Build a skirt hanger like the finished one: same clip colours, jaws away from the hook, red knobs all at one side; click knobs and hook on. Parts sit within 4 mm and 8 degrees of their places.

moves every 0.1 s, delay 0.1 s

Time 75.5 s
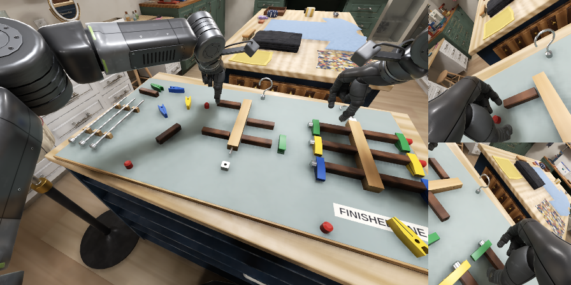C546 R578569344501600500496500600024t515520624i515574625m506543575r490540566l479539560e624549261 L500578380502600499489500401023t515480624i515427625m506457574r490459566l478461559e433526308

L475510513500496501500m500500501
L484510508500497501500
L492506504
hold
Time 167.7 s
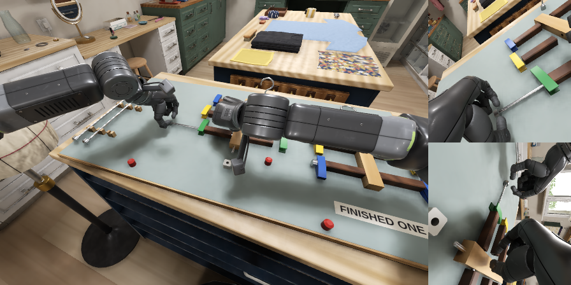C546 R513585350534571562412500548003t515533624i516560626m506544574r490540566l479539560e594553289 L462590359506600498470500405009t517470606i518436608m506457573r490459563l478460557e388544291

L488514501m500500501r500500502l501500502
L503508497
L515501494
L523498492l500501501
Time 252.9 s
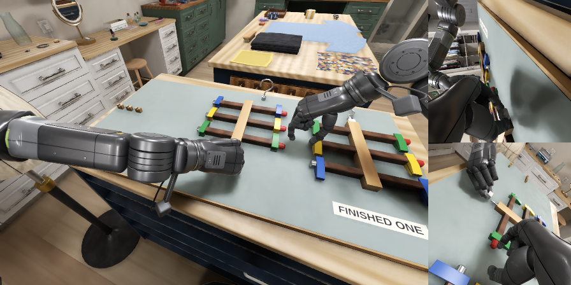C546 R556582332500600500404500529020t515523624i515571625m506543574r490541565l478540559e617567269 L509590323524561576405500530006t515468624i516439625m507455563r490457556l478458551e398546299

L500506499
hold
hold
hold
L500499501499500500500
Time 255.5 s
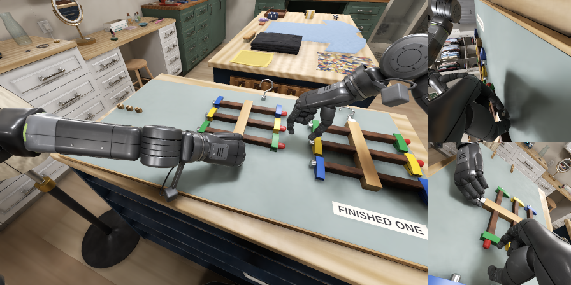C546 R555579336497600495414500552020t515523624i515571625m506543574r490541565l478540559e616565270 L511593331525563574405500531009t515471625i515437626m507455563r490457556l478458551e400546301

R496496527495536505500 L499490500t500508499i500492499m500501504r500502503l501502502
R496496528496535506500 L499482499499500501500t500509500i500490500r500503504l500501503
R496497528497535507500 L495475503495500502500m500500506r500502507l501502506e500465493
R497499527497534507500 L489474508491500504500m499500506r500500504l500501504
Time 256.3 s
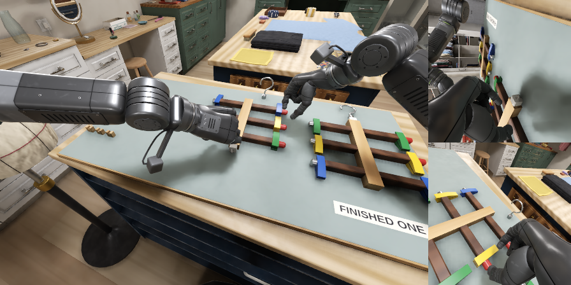C546 R552577356475597495483501599020t515523624i515571625m506543574r490541565l478540559e612561275 L505581335520575563405500531024t515481625i515426626m506456573r490459563l478460557e398529295

R497502519500524505500 L464492526480501507500r500500502l500500501
R497499525501530507500 L455489535475501508500m500500501
R496502527502534507500 L451492537473501509500
R495502527503535507500 L454496535474501509500l501500501
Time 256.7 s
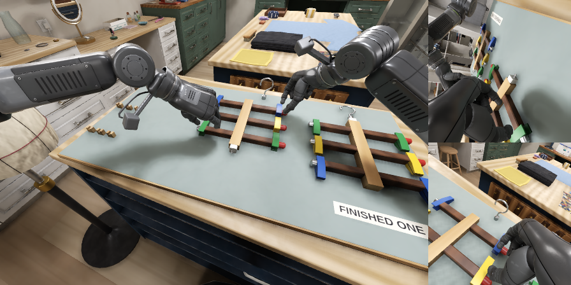C546 R551577364468595504515500599020t515523624i515571625m506543574r490541565l478540559e608561279 L491578345513590541405500532024t516481625i516426626m506457574r490459566l478460559e396536296

R495501527504536507500e476498518 L460500530478501508500
R495502526504536507500e473497519 L468503525481501507500l501501501
R495503526505536507500e469498520 L477506518485500506500
R495504525506535506500 L486509511488500505500
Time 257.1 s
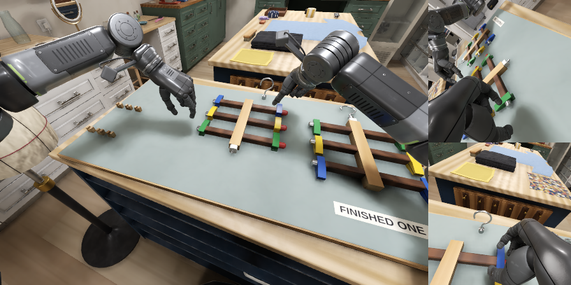C546 R549578375466591524558500581020t515523624i515571625m506543574r490541565l478540559e600561285 L474578356505599511406501533024t516481625i516426626m506457574r490459566l479461560e404538301

R494504525507535505500 L493507505493500504500
R494505524507535504500
R494507521508535503500
R495508518507533502500
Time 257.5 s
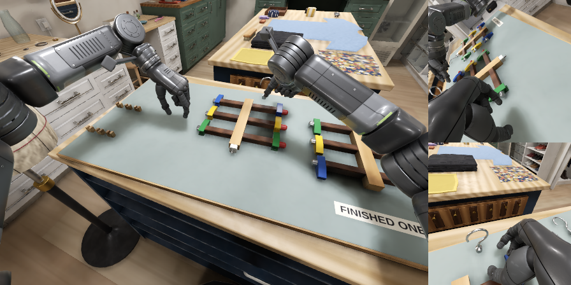C546 R548580386476586545589501546020t515523624i515571625m506543574r490541565l478540559e584560292 L470581359500600499406500533024t516481625i516426626m506457574r490459566l479461560e410539304

R496509512506527501500
R497507507505520501500
R499504502503511500500
hold
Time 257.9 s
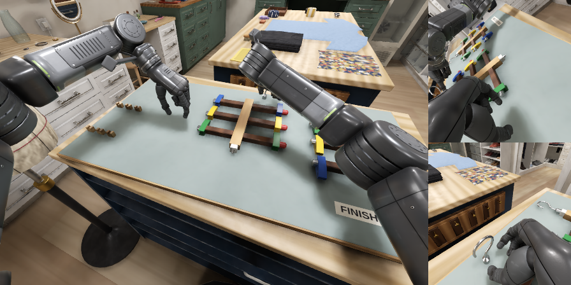C546 R547583392494581558599500511020t515523624i515571625m506543574r490541565l478540559e568560297 L470581359500600500406500533024t516481625i516426626m506457574r490459566l479461560e410539304

hold
hold
R501500499
hold
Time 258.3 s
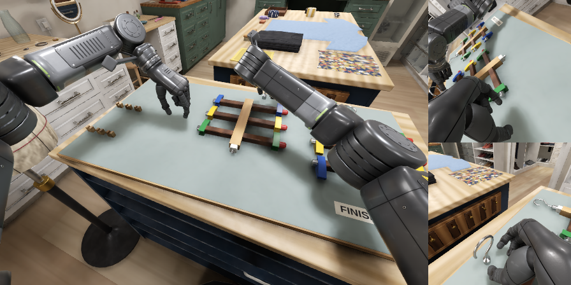C546 R546584393496581559600500507020t515523624i515571625m506543574r490541565l478540559e566560297 L470581359500600500406500533024t516481625i516426626m506457574r490459566l479461560e410539304

hold
L501499499
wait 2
R501504502500501500500t500501500i500498500 L501499499
R500511506500503500500t500505499i500495499
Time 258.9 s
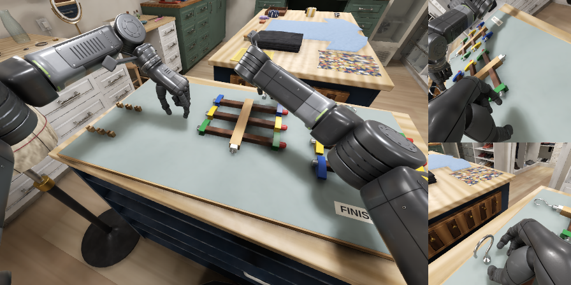C546 R547584393496581559600500507020t515523624i515571625m506543574r490541565l478540559e566560297 L470581359500600500406500533024t516481625i516426626m506457574r490459566l479461560e410539304

R500515509t500502500i500498500
R500514509t500502500i500498500e483499501
R501510507t501507499i501493499m500500498r500500499l501500499e488497500
R501506504t500499500i500499500m500500501r500499501l501500500e491496500
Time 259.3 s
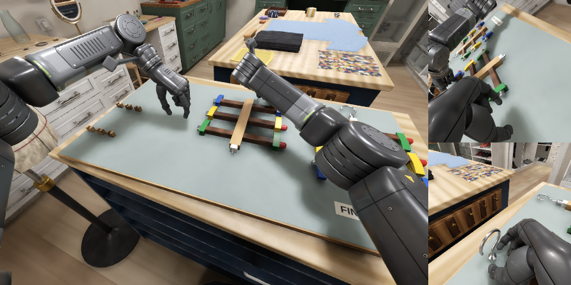C546 R546590396498581558600500504015t515525624i515568625m506543574r490541565l478540559e560561298 L470581359500600500406500533024t516481625i516426626m506457574r490459566l479461560e410539304

R501504502t500506499i500494499m500500499r500500499e494496500
Rt499498501i499503501m500500501r500500501
hold
Rt499497501
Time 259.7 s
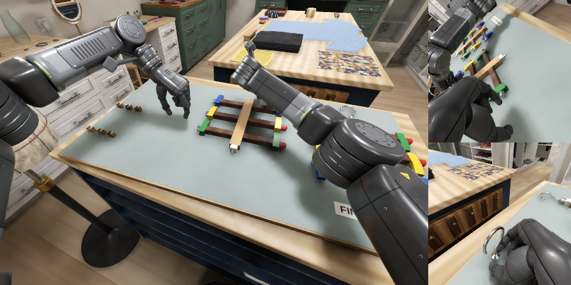C546 R546592398497581559600500504010t515529624i515565625m506543573r490540566l479540559e558560298 L470581359500600500406500533024t516481625i516426626m506457574r490459566l479461560e410539305

Rt500496501
hold
Rt499496501
R500500499t499505500i500495500
R500501498
Rt499506500i500494500
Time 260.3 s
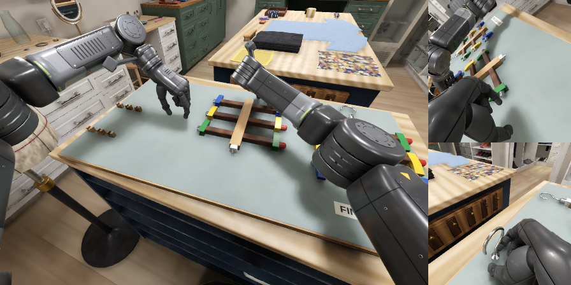C546 R546592398497581559600500505011t516528625i515565626m506543574r490540566l479540559e558560298 L470581359500600500406500533024t516481625i516426626m506457574r490459566l479461560e410539305

Rt499506500i501494500
R501501499t499506500i501494500
Rt499506499i501493499
Rt499503499i500497499
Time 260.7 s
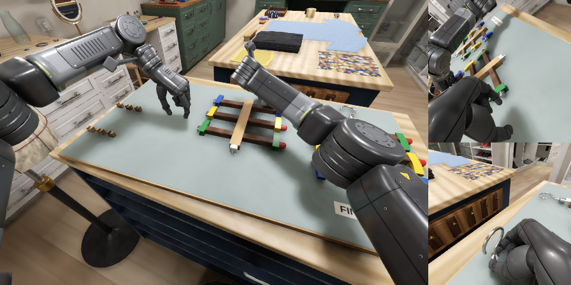C546 R546592398497581559600500504004t516533625i516560626m506543574r490540566l479540559e558560298 L471581359500600500406500533024t516481625i516426626m506457574r490459566l479461560e411539305

Rt499510497i501489497m500500499r500500499
Rt500517494i503482493m500500497r500500497l500500497e499496500
R500500498t501523491i504476490
Rm500500497r500500497
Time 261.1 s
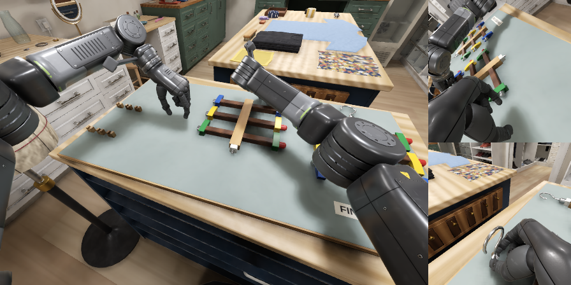C546 R546592398498581559600500504001t516535625i516559626m507543572r490540564l479540558e558559298 L470581359500600500406500533024t516481625i516426626m506457574r490459566l479461560e411539305

Rm500500497r500500497l501500498
Rm500500497l501501498
Rt502520492m500500497r500500497l501501498
Rm500500497r500500497l500500498
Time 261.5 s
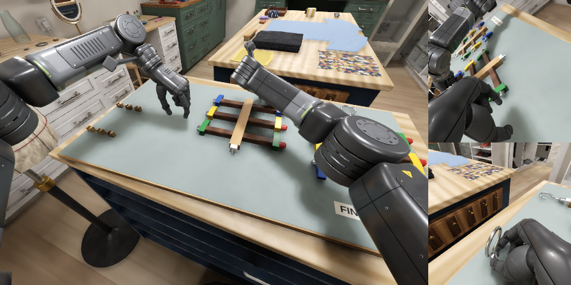C546 R546592398497581559600500504000t516536624i520559626m507543568r490540561l479540555e559558298 L470581359500600500406500533024t516481625i516426626m506457574r490459566l479461560e410539305

R500498499
R500497499t503520492m500500497r500501497l500500498
R500494499
R500490498t505518494i499478491m500501498l500501498
R500484498t507520492i500476489r499501499e498487500
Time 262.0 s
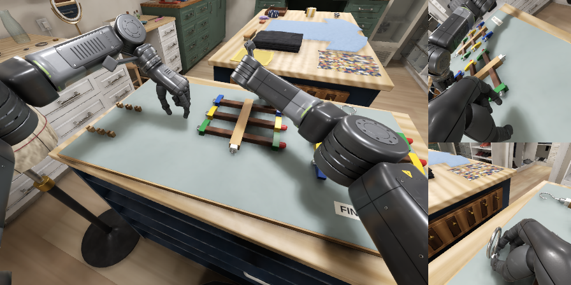C546 R546591398497581558600500504000t514536624i520559626m507543564r490541557l479540552e558558298 L470581359500600500406500533024t516481625i516426626m506457574r490459566l479461560e410539304

R501479498t506517494i500479491m500501499l500501499e498483500
R500476497499497500500t504520493i504478491m500501499r499501499e501483500
R500480495496493500500t500518494i504481493r500501499
R499485491492485499500t498512496i502487495
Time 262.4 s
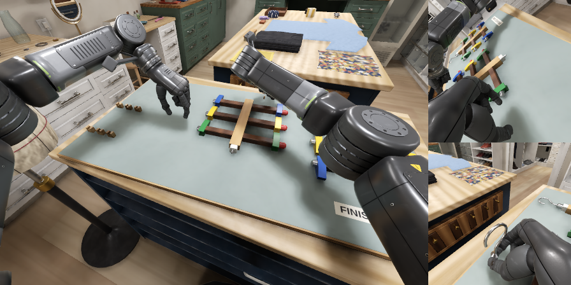C546 R546585398497581558600500505001t520535624i516558626m507545563r490542556l478541551e559553298 L470581359500600500406500533024t516481625i516426626m506457574r490459566l479461560e410539304

R496488486487477498500t497510497i501489496r500501499
R493491479484471496500i500488496
R489493475484469494500t499510497r500501500
R487495472484468492500
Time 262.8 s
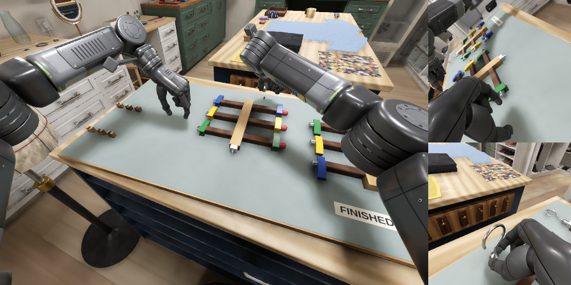C546 R543581393486589543595500532002t518534625i516559626m507545563r490543556l478542551e568550297 L471581359500600500406500533024t516481625i516426626m506457574r490459566l479461560e410539305

R485495471485468490500e519492495
R484496470486468489500i502488496e516491495
R483498469487468488500e512492496
R483499468488468486500e509498497
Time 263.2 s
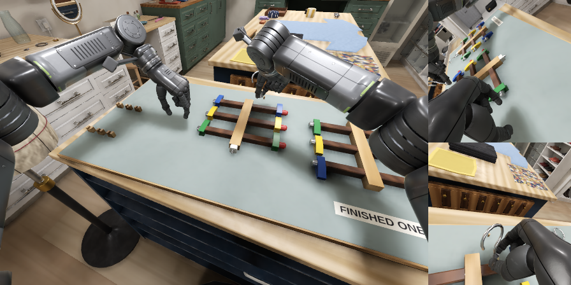C546 R537579381485597517573499568002t518534625i516559626m507545563r490543556l478542551e577547295 L470581359500600500406500533024t516481625i516426626m506457574r490459566l479461560e410539305

R483499468490468485500t499510497e507500498
R482500467492468484500e506499498
R482500466493468483500e505496498
R481500465495468483500e506493497
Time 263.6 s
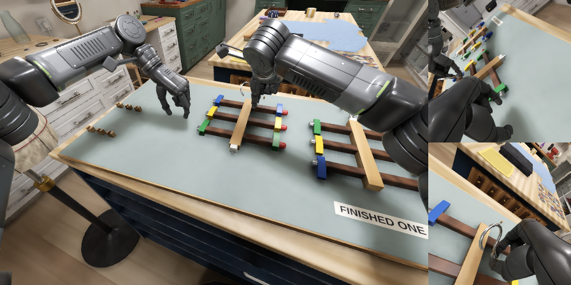C546 R531580368501600500538499593003t518534625i516559626m507545563r490543556l478542551e581547294 L470581359500600500406500533024t516481625i516426626m506457574r490459566l479461560e410539305

R481502465497469483500
R481503465499469482500
R482503464501469482500
R482503463503468483500 L504496498
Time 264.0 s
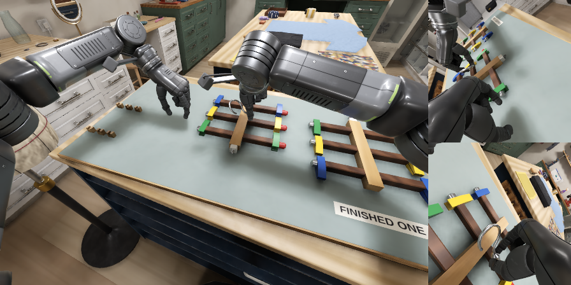C546 R524581355525597501496500600003t517534625i516559626m507545563r490543556l478542551e583544293 L470581359500600500406500533024t516481625i516426626m506457574r490459566l479461560e410539305

R483503463505468483500 L509491497
R484504464506468484500t499512497i502487496 L519488495e510491502
R484505464508468485500t499510497i502488496e509493495 L531490492
R485506464510469486500 L544494490
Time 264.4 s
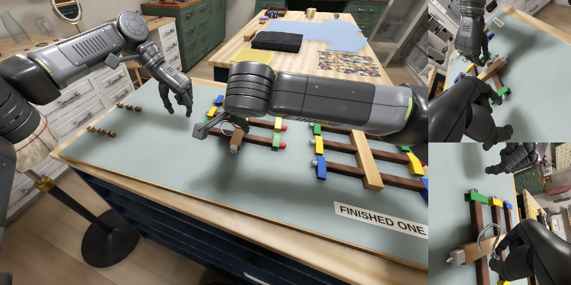C546 R518582342543588522454500589003t517534625i516559626m507545563r490543556l478542551e586542292 L474579359500600500406500533024t516481625i516426626m506457574r490459566l479461560e412538305

R486507464512469487500t500511497 L555497488
R487509466512469488500 L561501487
R489510468513469490500 L562505486e534498509
R491510473513472492500 L560508487
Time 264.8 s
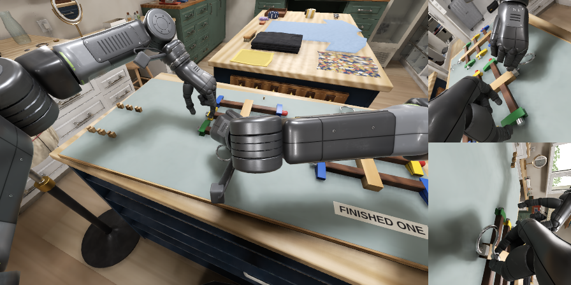C546 R512585330542574553422500562003t516534625i516559626m507545563r490543556l478542551e590541290 L492578355500600500406500533024t516481625i516426626m506457574r490459566l479461560e421536309

R495510480512476494500 L554510488501499500500
R497510489508484496500 L543515490
R499512494504491498500e509508496 L529521493
R499511498e503506499 L515522496
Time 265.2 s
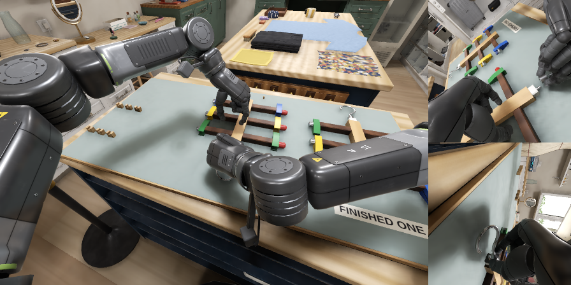C546 R509588323527560575406500534003t516534625i516559626m507545563r490543556l478542551e595545287 L513582351499600500405499533024t516481625i516426626m506457574r490459566l479461560e434537311

R499506499500499500500 L505521498
L500514499
L499507499
hold
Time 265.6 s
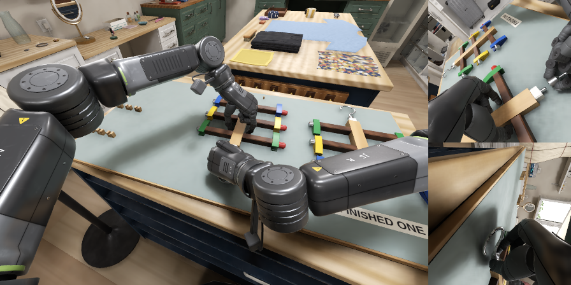C546 R509591323525559576405500531003t516534625i516559626m507545563r490543556l478542551e596546287 L518591350499600500405499532024t516481625i516426626m506457574r490459566l479461560e436541312

hold
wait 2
R500499500
R501499500 L499498499
hold
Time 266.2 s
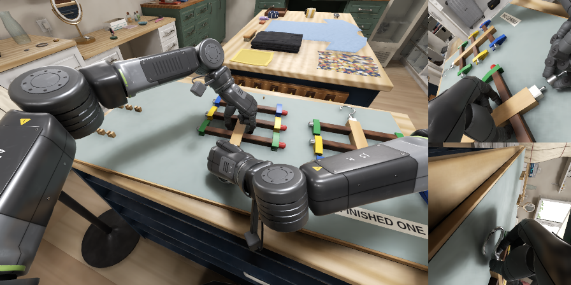C546 R509591323525560576405500531003t516534625i516559626m507545563r490543556l478542551e596546287 L518591350500600500405500532024t516481625i516426626m506457574r490459566l479461560e436541312

hold
hold
R499500501501501500500
R498500502502502500500
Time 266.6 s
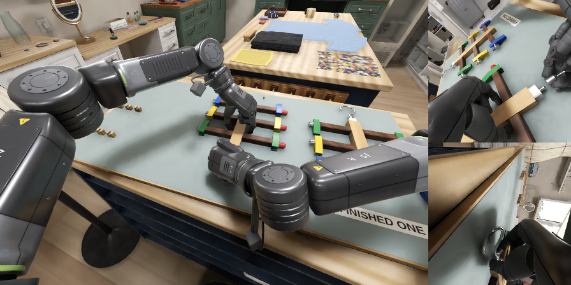C546 R509591323525560576405500531003t516534625i516559626m507545563r490543556l478542551e597546287 L517591350500600500405500532024t516481625i516426626m506457574r490459566l479461560e436541312

R499500503
R500499503
R501499503
R501499503
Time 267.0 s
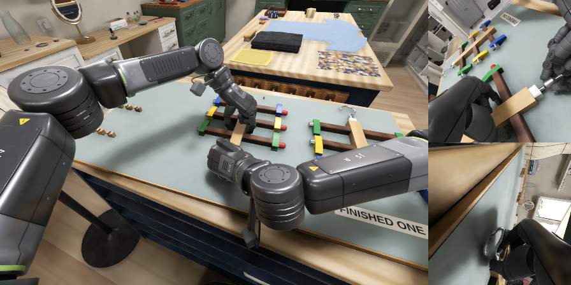C546 R509592325526558577405500533003t516534625i516559626m507545563r490543556l478542551e596547287 L517591350500600500405500532024t516481625i516426626m506457574r490459566l479461560e436541312

R501499503t502512496
R501499503
R501499503
R501499503
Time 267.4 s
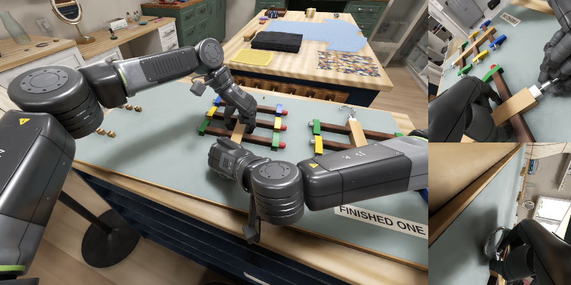C546 R509592326526558577405500532003t517534625i516559626m507545563r490543556l478542551e596547287 L517591350500600500405500532024t516481625i516426626m506457574r490459566l479461560e436541312

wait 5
R500499498
hold
Rt500511497
hold
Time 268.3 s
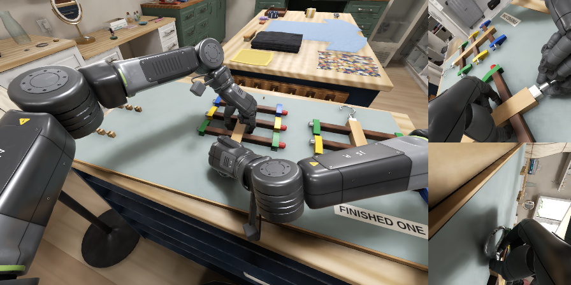C546 R509592327526558577405500532003t517534625i516559626m507545563r490543556l478542551e597547287 L517591350500600500405500532024t516481625i516426626m506457574r490459566l479461560e436541312

hold
R500499499499500500500t500506498i501494498 L499499497
Rt501500500i500501500 L498500496500500499500
R500499499498500501500t501499500
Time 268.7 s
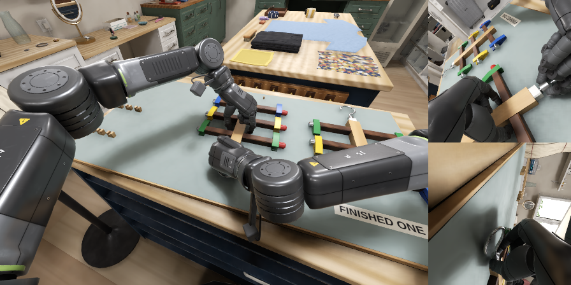C546 R509592327526559577405500532003t516534625i516559626m507545563r490543556l478542551e597547287 L517591350500600500405500533024t516481625i516426626m506457574r490459566l479461560e436541312

Rt501498500i500501500 L499499498
R500499499498500501500t501498500i500501500
Rt500497500i499502500
R499497496499499500500t499496500i499505499m500499504r500498503l500499503
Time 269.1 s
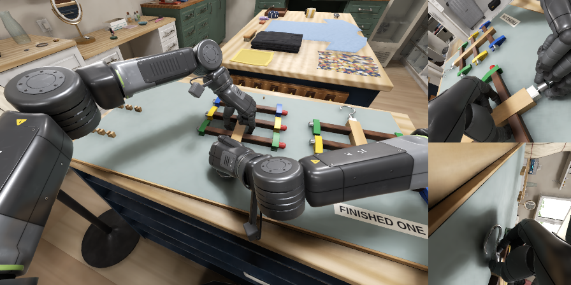C546 R509592327526561575405500532006t517532625i516561626m507545563r490543556l478542551e597547287 L517591349500600500405500532024t516481625i515426626m506457574r490459566l479461560e434541312

R498497493r500499503
R498497492499499500500i500502499m500499508r500498506l501498506 Li499500499
R498498493498499500500t499500499m500500505
Ri500499500m500500504l500500503
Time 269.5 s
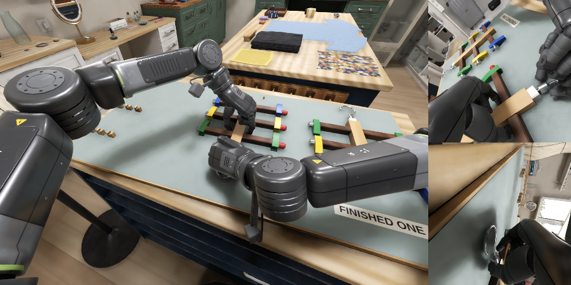C546 R509591325525562575405500531011t516528625i515566625m507544567r490542560l478540554e597546287 L517591349500600500405500532024t515481625i515426626m506457574r490459566l479461560e434541312

Rm500500502r500500502l500500502
R500499499m499500502r500500502l500500502
Rm499500502r500500502
Rm500500502r500500502
Rt499503500i500496500m500500502r500499502l500500501
hold
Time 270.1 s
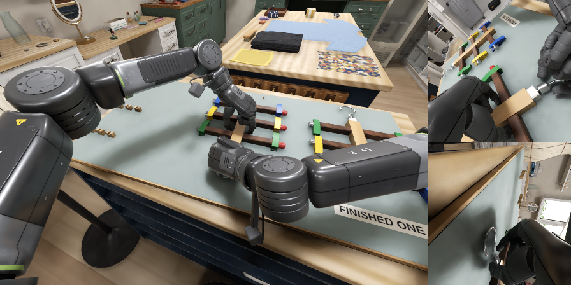C546 R509591324524563574405500531011t515529624i515565625m506543573r490541565l478539559e597546286 L517591349500600500405500532024t516481625i515426625m506457574r490459566l479461560e434541312

Rt500503500i501495500
Rt500503500i500495500
Rt500503500i500495500
Ri500495500
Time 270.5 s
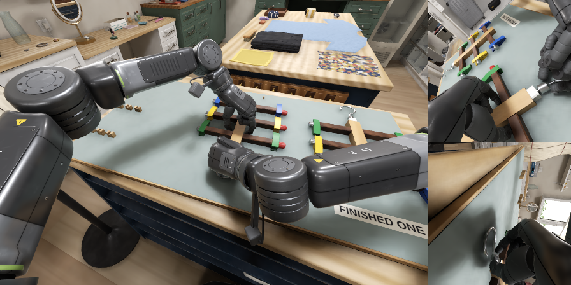C546 R509591324524563574405500531005t515532624i516560625m506543574r490540566l478539560e597546286 L517591349500600500405500532024t516481625i515426625m506457574r490459566l479461560e434541312

Rt500503500i501495500
Rt500503501i500500499
Rt500503501i500501500
Rt500504500
